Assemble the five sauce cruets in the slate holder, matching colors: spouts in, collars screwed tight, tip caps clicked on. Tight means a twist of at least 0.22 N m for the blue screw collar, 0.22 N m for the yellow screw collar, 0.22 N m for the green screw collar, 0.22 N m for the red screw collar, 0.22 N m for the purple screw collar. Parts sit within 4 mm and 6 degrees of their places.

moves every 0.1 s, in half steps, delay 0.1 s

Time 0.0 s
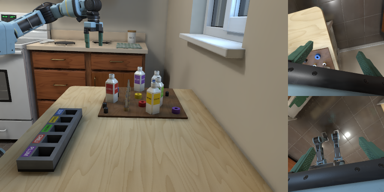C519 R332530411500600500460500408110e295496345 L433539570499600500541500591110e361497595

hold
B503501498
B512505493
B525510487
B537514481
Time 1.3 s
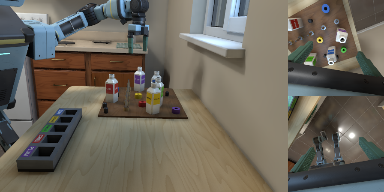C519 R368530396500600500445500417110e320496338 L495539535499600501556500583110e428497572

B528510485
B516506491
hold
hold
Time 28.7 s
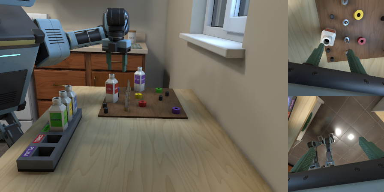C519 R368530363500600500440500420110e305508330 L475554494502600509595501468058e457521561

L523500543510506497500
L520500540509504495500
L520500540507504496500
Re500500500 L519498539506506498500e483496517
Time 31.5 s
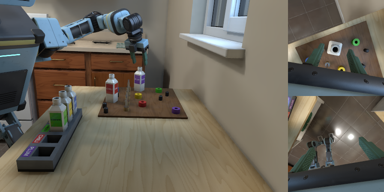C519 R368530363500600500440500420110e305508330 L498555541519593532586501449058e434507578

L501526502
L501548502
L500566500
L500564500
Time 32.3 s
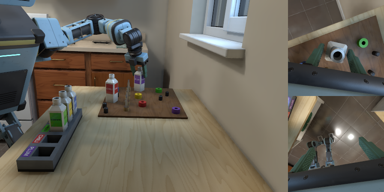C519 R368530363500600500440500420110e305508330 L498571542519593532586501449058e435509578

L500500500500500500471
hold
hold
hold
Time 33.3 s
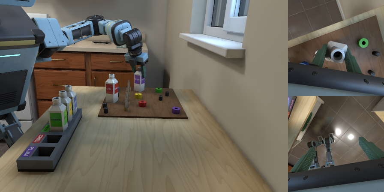C519 R368530363500600500440500420110e305509330 L498571542519593533586501449043e435512579

Le504530505
Le504526502
Le504526502
Le503526503
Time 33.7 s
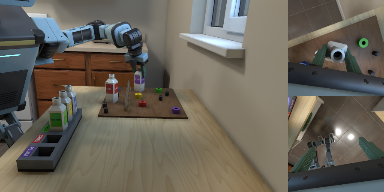C519 R368530363500600500440500420110e305509330 L498571542519593533586501449043e436518580

hold
Le503518500
hold
Le504518499
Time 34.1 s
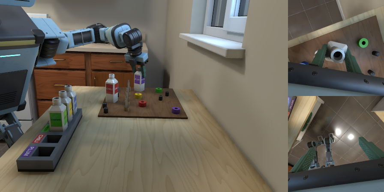C519 R368530363500600500440500420110e305509330 L498571542519593532586501449043e436523581

Le504520499
hold
Le504514499
hold
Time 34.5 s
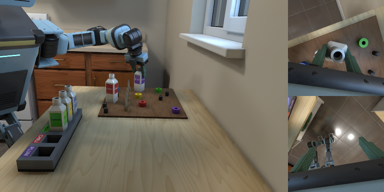C519 R368530363500600500440500420110e305509330 L498571542519593532586501449043e436526581

Le504516499
L499500498
Le506514498
L500484500500504500500
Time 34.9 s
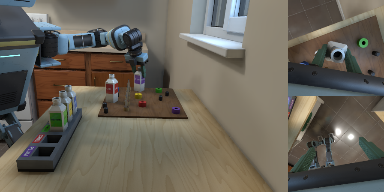C519 R368530363500600500440500420110e305509330 L498571542519593532586501449043e437529581

L502460499500510500500
L498430488500522500500
L498402473500536500500
L491410442500546500500
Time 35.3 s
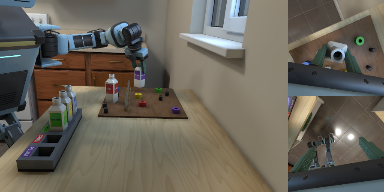C519 R368530363500600500440500420110e305509330 L498563540521593531581501441043e437530580

L483442407500548500500
L480474384500550500500
L480496374500550500500e553492454
Re498496501 L477506371500550500500e550488451
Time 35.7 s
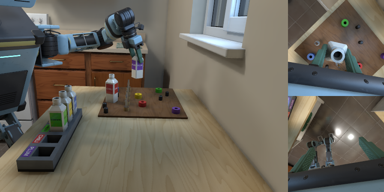C519 R368530363500600500440500420110e305509330 L495549523531593521555501417043e446529574

L475508373500548500500e552486444
L473506372498548501500
L471508371498550501500
L470508372497550500500
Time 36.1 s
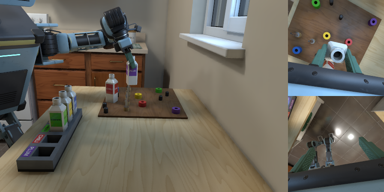C519 R368530363500600500440500420110e305508330 L490551495536593509521501402043e457526561

L467506375497550500500e546494423
L464506374500550500500e544490418
L462506376500548500500e537488410
L458506377498548501500
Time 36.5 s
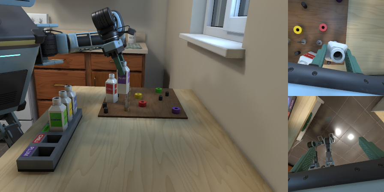C519 R368530363500600500440500420110e305509330 L482553467537593494483501401043e468525543

L455506376497550500500
L454508378497550500500
L451508380499548498500
L446506381500548500500e508498403
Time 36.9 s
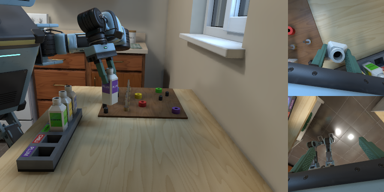C519 R368530363500600500440500420110e305508330 L474554444533593482452500412043e474524523

L442506382498550501500e501498403
L442506385497550500500e495502406
L438508387497550500500e488502404
L437506386497550500500e481500402
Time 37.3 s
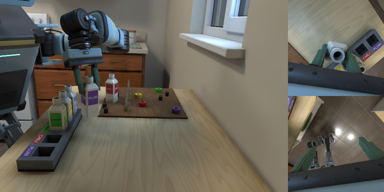C519 R368530363500600500440500420110e305508330 L462556418523593472423500436043e474524501

L437506386497548500500
L438510390500548500500
L440514396500548500500
L454522419497538500500
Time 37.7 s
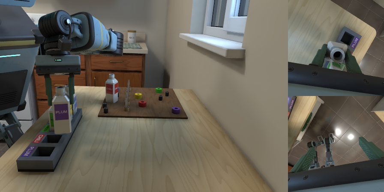C519 R368530363500600500440500420110e305509330 L448558393511593465405499468043e469525479

L472530450497526500500
L489524478498514501500
L499510493
hold
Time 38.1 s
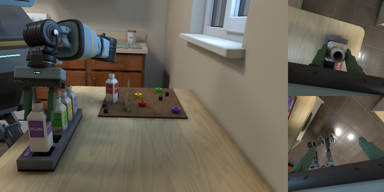C519 R368530363500600500440500420110e305509330 L438563378501593463400499494043e464529469

hold
L503508500
L506518501499498498500
L506526501
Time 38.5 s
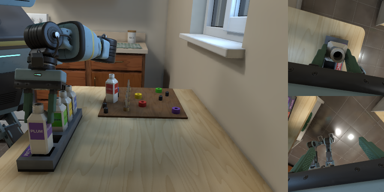C519 R368530363500600500440500420110e305509330 L439565378501593462400499494043e464530469

L503526500
L500526500
L500526500
L500516500
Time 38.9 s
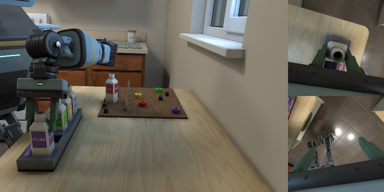C519 R368530363500600500440500420110e305509330 L439570378502593462400499493043e464533470

hold
hold
L500502500500500500510
hold
L500502500
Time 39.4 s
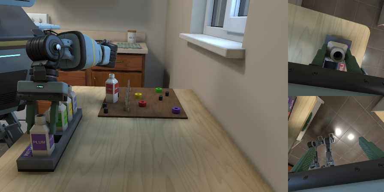C519 R368530363500600500440500420110e305509330 L439572378502592462400499493047e464534470

hold
hold
hold
L500478500e500480500
L501454504503498500500
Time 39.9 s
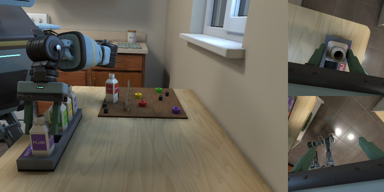C519 R368530363500600500440500420110e305509330 L439572378502592462400499493053e464534470

L505426519503492500500
L509418539506486501500
L521438576508476501500
L528472606510468502505
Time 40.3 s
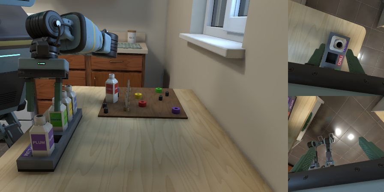C519 R368530363500600500440500420110e305508330 L441556384505594465401500485053e465526472

L532490621511464504500e533490587
L533498625512464505500e529490595
L530500625512466505500e522494593
L529500626512464505500e516496595
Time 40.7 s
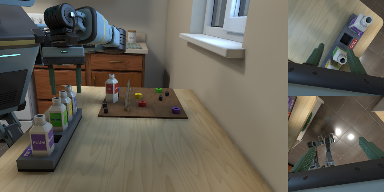C519 R368530363500600500440500420110e305508330 L448554410510596474408499460058e472522489

L529500626514464507500e511496602
L530500625512464508500
L530500625512464508500
L529500626510464510500
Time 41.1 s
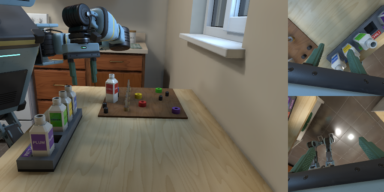C519 R368530363500600500440500420110e305508330 L455554437511598485422499437058e474522512

L528500625509466508500
L528500625509466508500
L528500625509464511500e463506613
L528500625507464512500e451506613
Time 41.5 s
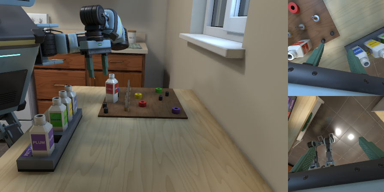C519 R368530363500600500440500420110e305508330 L461553464508599494441500419058e471524536

L528500622506464511500e444510605
L526502613506468511500e443512591
L519508586506476508500e454510567
L512512555504484505500
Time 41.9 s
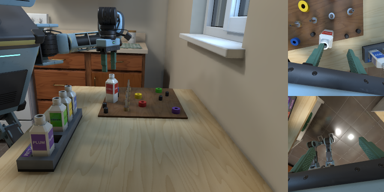C519 R368530363500600500440500420110e305509330 L466554489501600499463499407058e459526559

L506510526
L502504509501498502500
hold
hold
